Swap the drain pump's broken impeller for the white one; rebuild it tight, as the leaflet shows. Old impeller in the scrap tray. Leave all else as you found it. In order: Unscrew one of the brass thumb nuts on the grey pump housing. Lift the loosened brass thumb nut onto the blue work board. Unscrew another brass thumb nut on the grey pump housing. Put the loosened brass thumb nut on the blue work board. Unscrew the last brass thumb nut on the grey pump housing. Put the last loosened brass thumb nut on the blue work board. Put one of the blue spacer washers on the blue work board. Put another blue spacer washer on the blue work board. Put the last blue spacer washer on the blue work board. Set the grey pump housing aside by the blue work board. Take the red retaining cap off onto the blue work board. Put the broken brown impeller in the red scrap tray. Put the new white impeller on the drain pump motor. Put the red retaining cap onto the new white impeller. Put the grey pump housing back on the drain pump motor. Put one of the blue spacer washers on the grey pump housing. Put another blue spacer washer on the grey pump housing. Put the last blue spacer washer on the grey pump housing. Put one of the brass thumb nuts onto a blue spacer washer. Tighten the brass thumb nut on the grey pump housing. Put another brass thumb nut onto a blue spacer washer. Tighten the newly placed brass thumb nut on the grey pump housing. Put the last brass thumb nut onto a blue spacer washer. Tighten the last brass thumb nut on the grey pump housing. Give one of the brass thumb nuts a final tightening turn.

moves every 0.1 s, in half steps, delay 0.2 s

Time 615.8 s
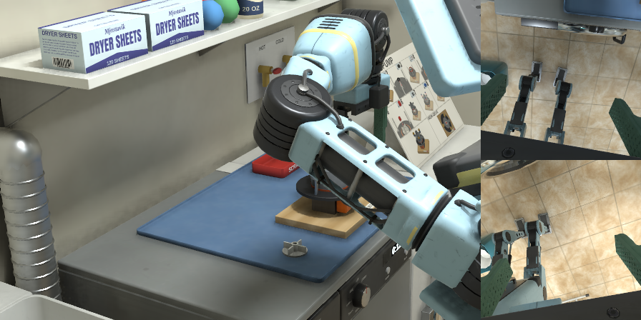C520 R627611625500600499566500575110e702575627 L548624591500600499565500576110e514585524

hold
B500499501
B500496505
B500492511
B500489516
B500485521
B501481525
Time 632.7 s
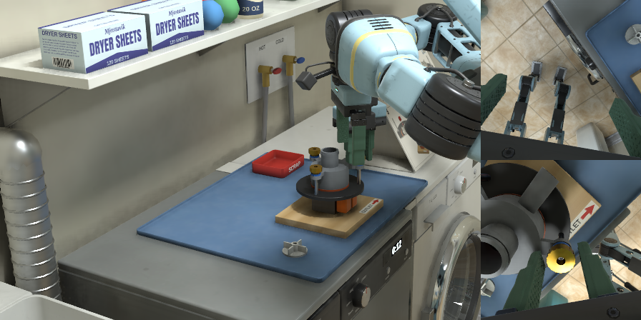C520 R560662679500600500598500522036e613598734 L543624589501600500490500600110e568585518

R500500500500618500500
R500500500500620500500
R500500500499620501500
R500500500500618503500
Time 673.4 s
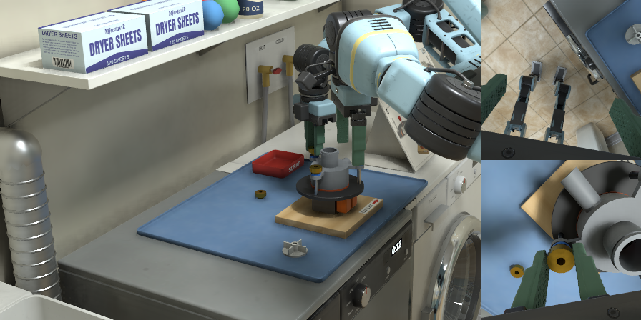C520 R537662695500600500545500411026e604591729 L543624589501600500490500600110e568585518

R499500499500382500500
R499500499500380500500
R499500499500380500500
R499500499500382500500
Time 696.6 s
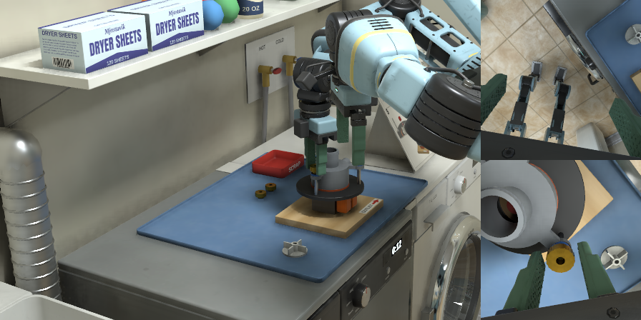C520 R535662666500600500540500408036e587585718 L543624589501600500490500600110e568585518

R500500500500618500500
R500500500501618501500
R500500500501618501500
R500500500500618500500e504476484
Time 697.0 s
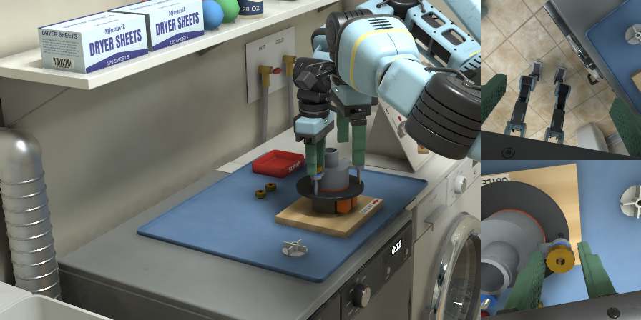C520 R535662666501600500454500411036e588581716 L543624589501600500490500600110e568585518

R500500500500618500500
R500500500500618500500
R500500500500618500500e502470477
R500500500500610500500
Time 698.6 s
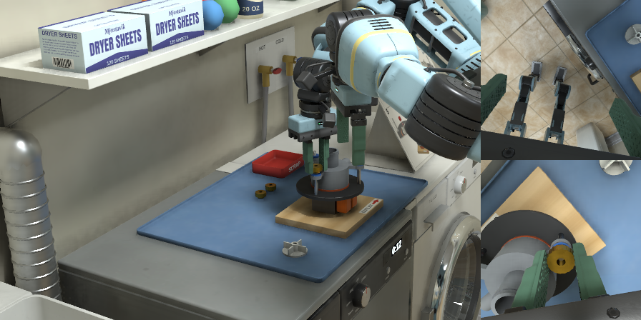C520 R535662666500600500417500444026e588578713 L543624589501600500490500600110e568585518

R500500500500382500500e496528516
R499500499500382500500
R499500499500380500500
R499500499500380500500
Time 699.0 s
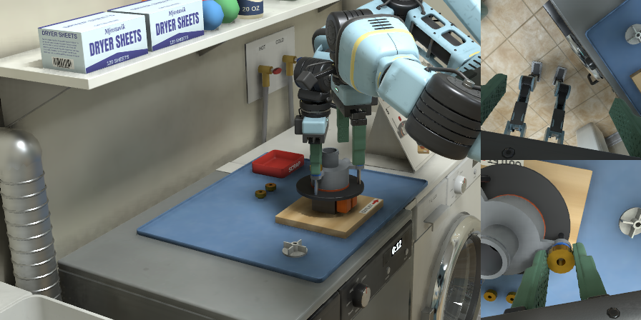C520 R535662667500600500492500400026e588583717 L543624589501600500490500600110e568585518

R499500499501382499500
R499500499501382499500e496518507
R499500499500382500500
R499500499500380500500
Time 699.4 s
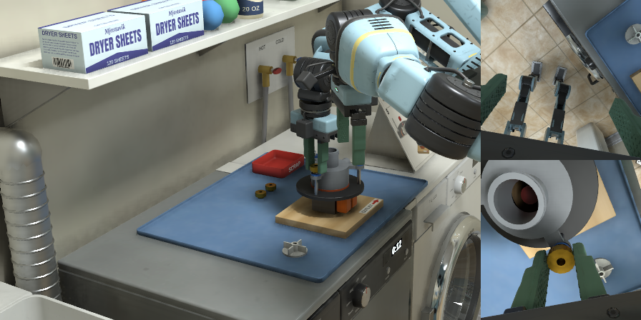C520 R535662667500600501573500431026e587587719 L543624589501600500490500600110e568585518

R500500497499380499500
R500500497499382499500e497518506
R500500497499382499500
R500500497499380499500
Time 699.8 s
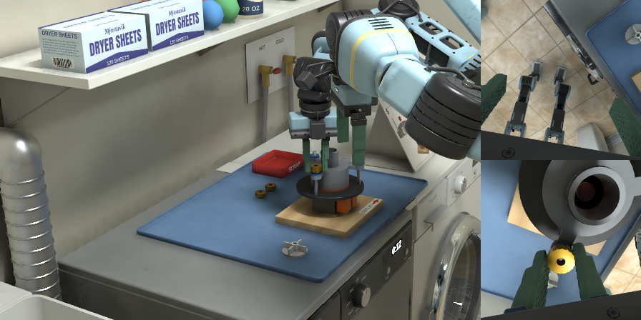C520 R535662667500600501600500503026e587590720 L543624589501600500490500600110e568585518

R500500497500380500500
R500500497501380499500
R501500499501382499500e496516504
R501500499500398497510
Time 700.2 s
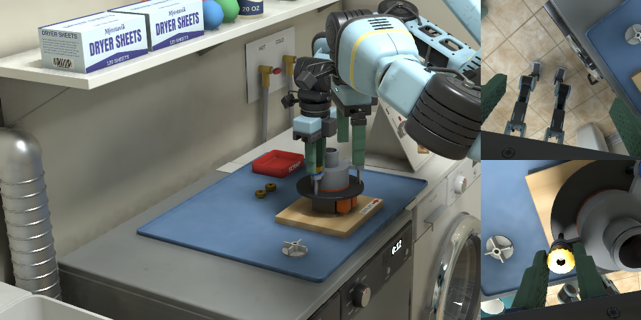C520 R534662667500600500551500586026e587593721 L543624589501600500490500600110e568585518

R501500499499480499500
R501500499500570500500
R501500499500612500500
R500500500500618500500e501488496
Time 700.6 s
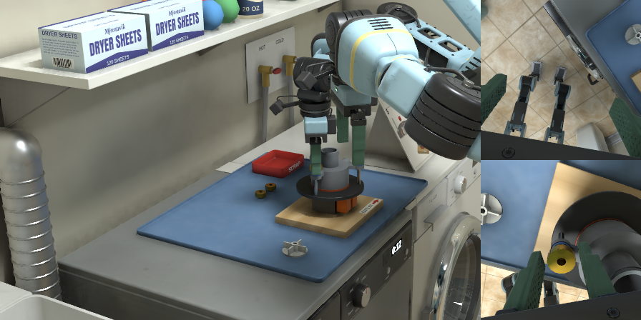C520 R535662666500600500515500599036e586595722 L543624589501600500490500600110e568585518

R499500501500618500500
R500500500500618500500e500492497
R500500500500620500500
R500500500500620500500
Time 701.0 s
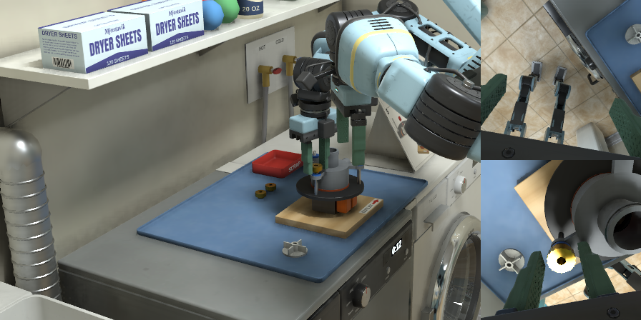C520 R535662666500600500580500560036e587592721 L543624589501600500490500600110e568585518

R500500500500618500500e503486494
R500500500500618500500
R500500500501620501500e501490496
R500498500501620501500
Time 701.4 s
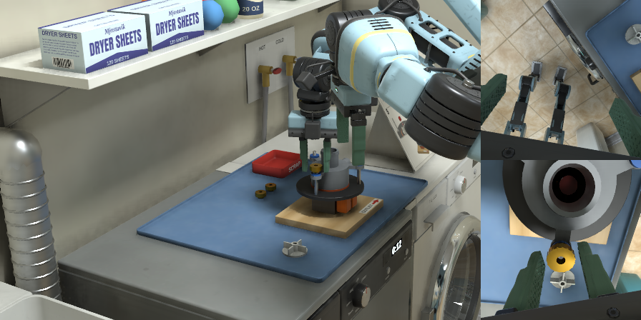C520 R535662666501600500594499465036e587589720 L543624589501600500490500600110e568585518

R500500500500618500500
R500500500500618500500
R500500500500618500500
R500500500500618500500e503482491
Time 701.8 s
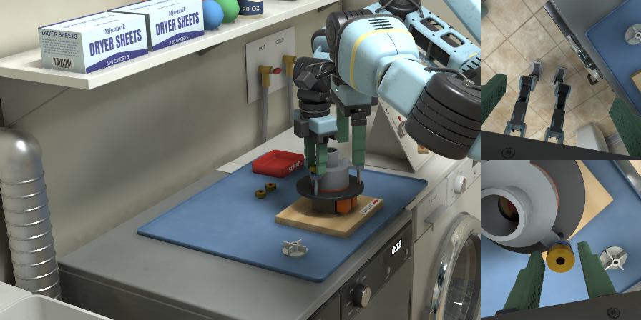C520 R535662666501600500531500405036e587586718 L543624589501600500490500600110e568585518

R500500500501620501500
R500500500501620501500
R500500500500618500500e504478487
R500500500500618500500
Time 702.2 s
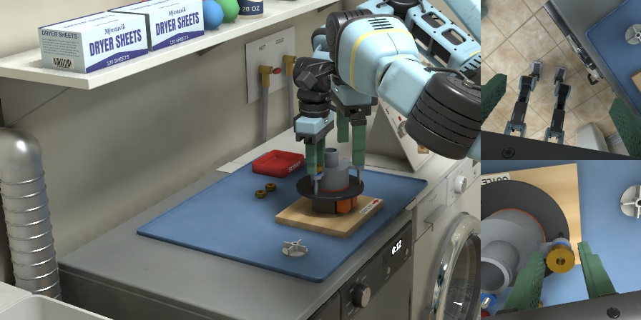C520 R535662666500600500445501417036e588581716 L543624589501600500490500600110e568585518

R500500500500618500500
R500498500501618501500e502472480
R500500500500620500500
R500500500500612500500
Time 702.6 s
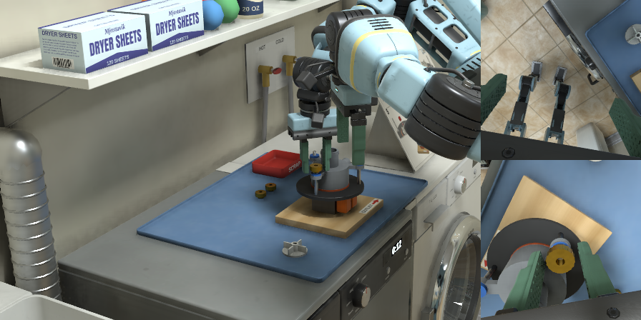C520 R535662666501600500400501491036e588575712 L543624589501600500490500600110e568585518

R500500500500568500500
R500500500500524500500
hold
hold
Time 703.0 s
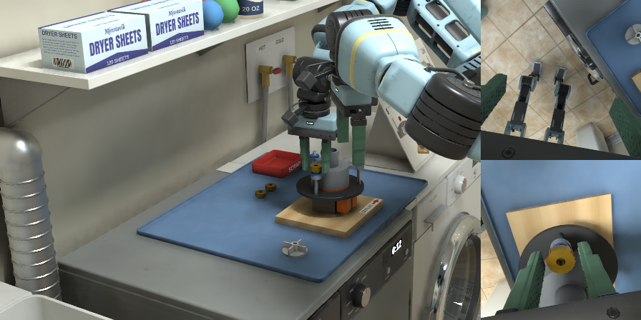C520 R535662666500600500414500551036e589570707 L543624589501600500490500600110e568585518

R500500500500448500464
R500500500500400500500
R500500500500382500500
R500500500500382500500e498536528
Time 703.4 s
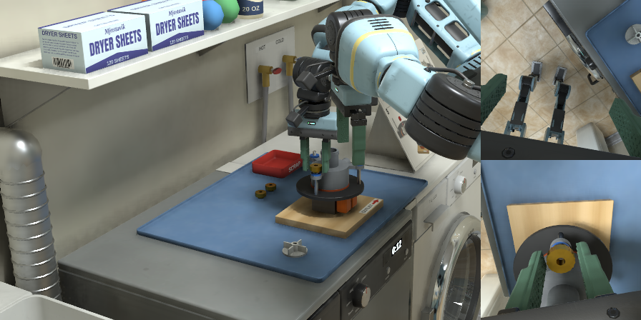C520 R535662666501600500404500530028e589571708 L543624589501600500490500600110e568585518

R500500500500382500500
R500500500500380500500
R500500500500380500500
R500500500500382500500
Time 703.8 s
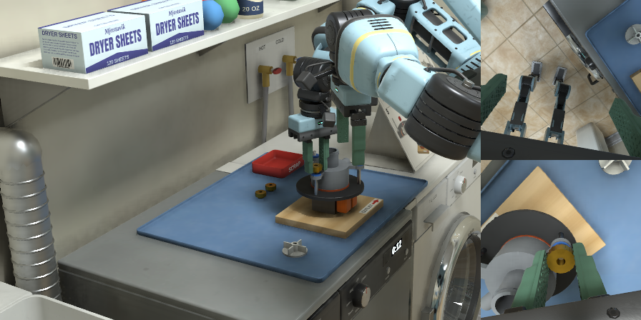C520 R535662666500600500417500444027e588578714 L543624589501600500490500600110e568585518

R500500500500382500500e498526514
R500500500501380499500
R500500500501380499500
R499500499501382499500
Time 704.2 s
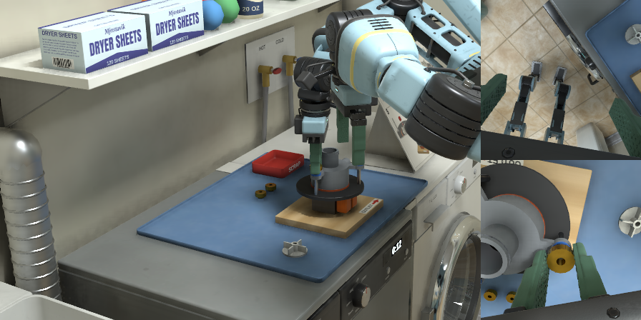C520 R535662667500600500492500400027e588583717 L543624589501600500490500600110e568585518

R499500499500382500500e496522510
R499500499500380500500
R499500499500380500500
R499500499500382500500
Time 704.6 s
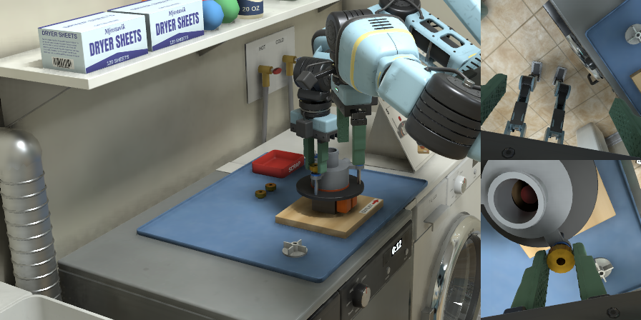C520 R535662667500600500573500431027e587587719 L543624589501600500490500600110e568585518

R499500499500382500500e499518507
R500500497499380499500
R500500497499380499500
R500500497500382500500
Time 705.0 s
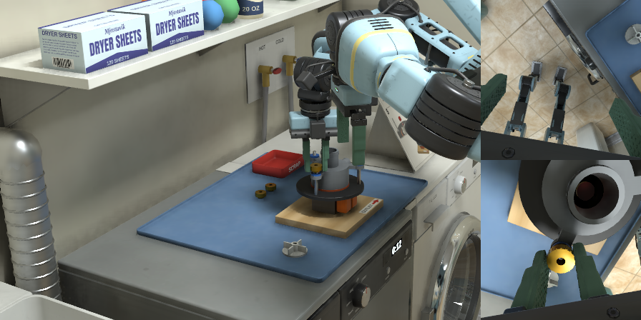C520 R535662667500600500600500503027e587591720 L543624589501600500490500600110e568585518

R500500497501382499500
R500500497501380499500e496514504
R501500499500380497500
R501500499500398497510
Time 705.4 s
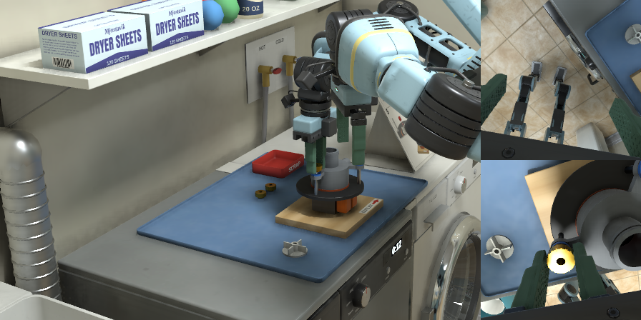C520 R535662667500600500560500580027e587593721 L543624589501600500490500600110e568585518

R501500499500480500500
R500500500500570500500
R500500500500612500500e500494497
R500500500500618500500
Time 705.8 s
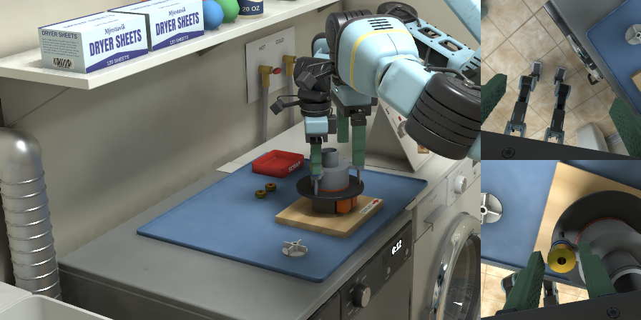C520 R535662666500600500514500599037e587595722 L543624589501600500490500600110e568585518

R500500500500618500500
R500498500500618500500
R500500500500620500500e500494497
R500500500500620500500
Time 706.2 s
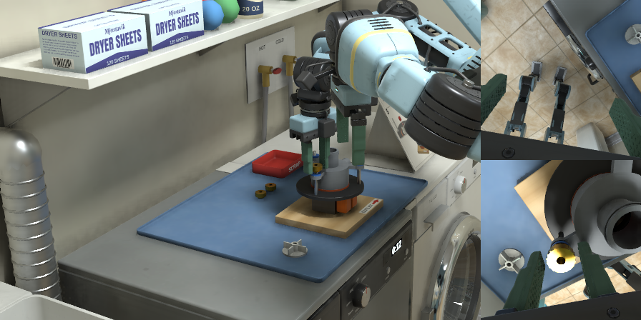C520 R535662666500600500580500561037e587592721 L543624589501600500490500600110e568585518

R500502500500618500500
R500500500501618501500
R500498500501618501500e503486494
R500500500500618500500
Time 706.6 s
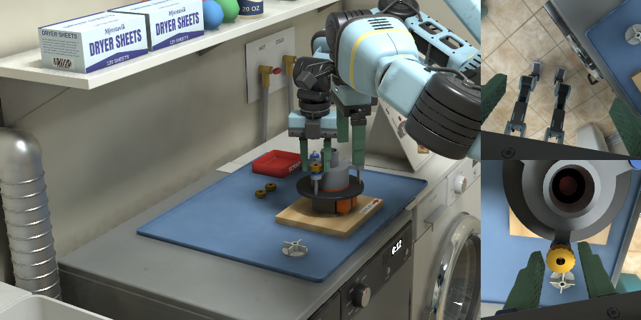C520 R535662666501600500597499476037e587590720 L543624589501600500490500600110e568585518

R500500500499620501500
R500500500499620501500
R500500500500618500500e501484493
R500500500500618500500
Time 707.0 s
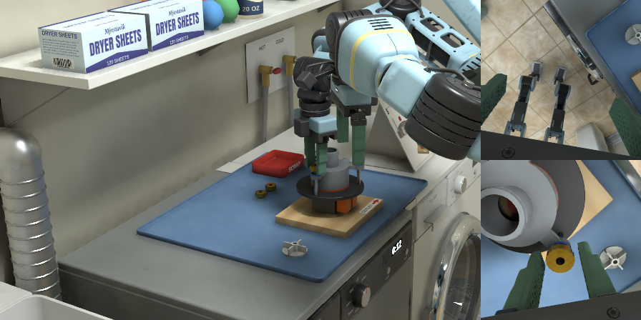C520 R535662666500600500531500405037e588586718 L543624589501600500490500600110e568585518

R500500500500618500500
R500500500500618500500e501480487
R500498500500618500500
R500500500500620500500
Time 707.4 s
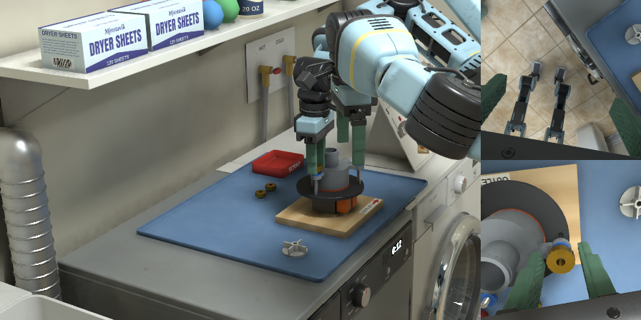C520 R535662666500600500445500416037e588582716 L543624589501600500490500600110e568585518

R500500500500620500500
R500500500500618500500e501474479
R500500500500618500500
R499500501500610500500
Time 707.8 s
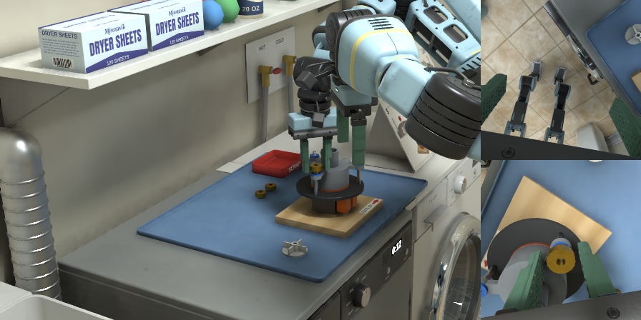C520 R535662666500600500400500491037e589576712 L543624589501600500490500600110e568585518

R500500500500568500500
R500500500500524500500
hold
hold
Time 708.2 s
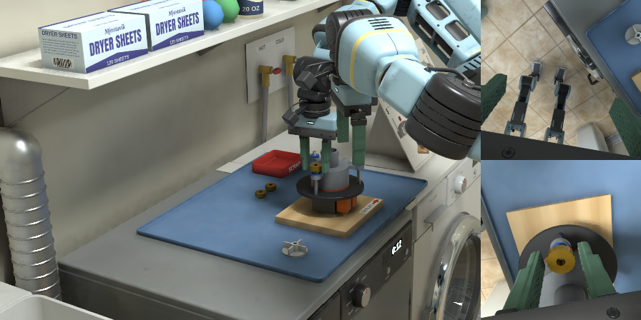C520 R535662666500600500414500551037e589570707 L543624589501600500490500600110e568585518

R500500500500452500463e499518516
R501500499501406499500
R500500500501388499500
R500500500500388500500
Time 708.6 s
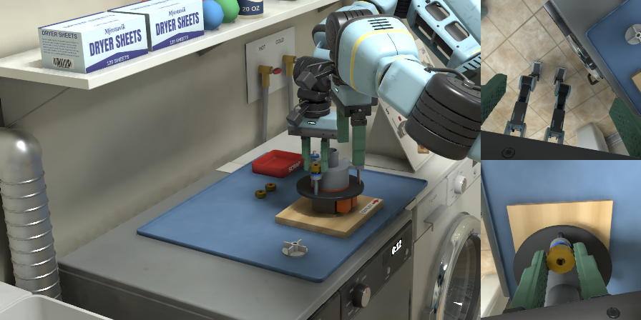C520 R535662666500600500405500530027e589571709 L543624589501600500490500600110e568585518

R500500500499388499500e498534526
R500500500499388499500
R500500500500388500500
R500500500500386500500
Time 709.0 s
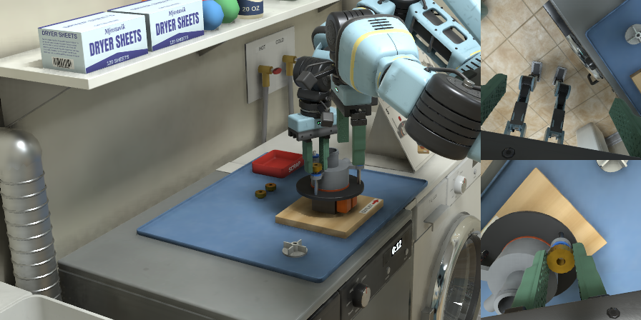C520 R535662666500600500414500449026e588578714 L543624589501600500490500600110e568585518

R500500500500386500500
R500500500500388500500e496524513
R499500499500388500500
R499500499500388500500
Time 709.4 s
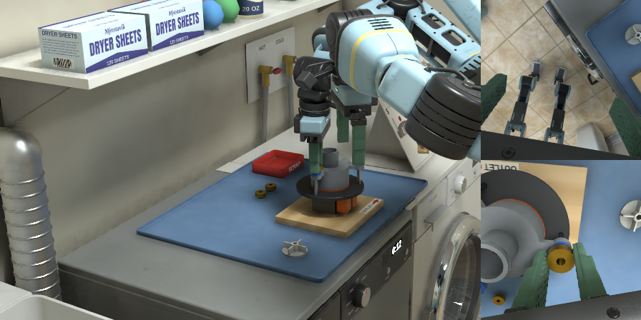C520 R535662667500600500482500402026e588583717 L543624589501600500490500600110e568585518

R499500499500388500500
R499500499500388500500e499516507
R499500499500388500500
R499500499500386500500
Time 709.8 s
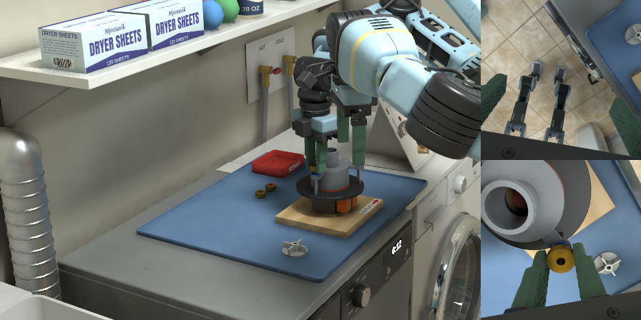C520 R535661667500600500561500421026e587587719 L543624589501600500490500600110e568584518

R499500499500386500500e497516506
R499500499500388500500
R500500497500388500500
R500500497500388500500
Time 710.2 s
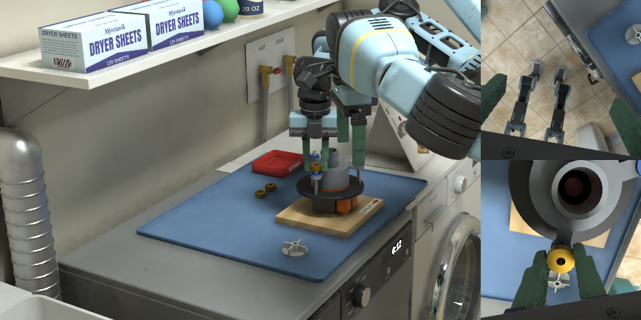C520 R535661667500600500600500494026e587590720 L543624589501600500490500600110e568585518

R500500497501388499500e496514504
R500500497501388499500
R500500497499386499500
R500500497499386499500
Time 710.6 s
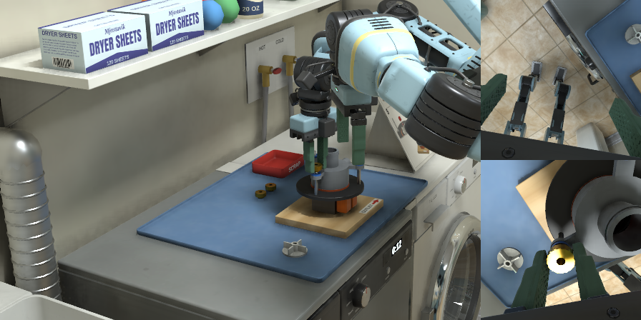C520 R535661667500600501571500571026e587593721 L543624589501600500490500600110e568585518

R501500499501388499500
R501500499500388500500e497514503
R501500499500388500500
R500500500501394499500
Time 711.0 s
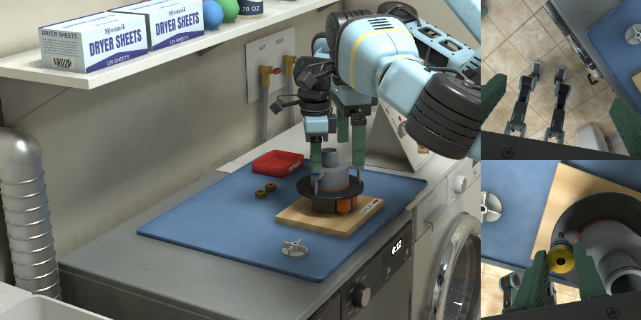C520 R535661667500600500493500600026e587594722 L543624589501600500490500600110e568585518

R499496499501434499500
R499494499500478500500
hold
hold
